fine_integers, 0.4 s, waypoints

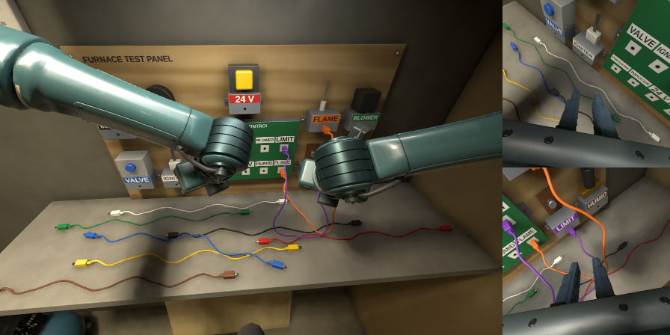R 458 -170 183, 64 -27 -72, -40 -92 -2, 20. L 467 114 192, 55 40 -73, 58 -81 -1, 20. Base. Head 0 35. Camera 117 0 479, 81 0 -58, 0 -100 0
45788,-16966,18276,27310,-5791,11145,1971,46667,11441,19246,-25968,-8236,-10098,1973,0,0,0,0,6186

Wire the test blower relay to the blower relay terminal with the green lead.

46919,-9952,17019,26475,-8412,10640,1971,45463,23235,17343,-23054,-12217,-9178,1973,2,-2,0,-2,6185
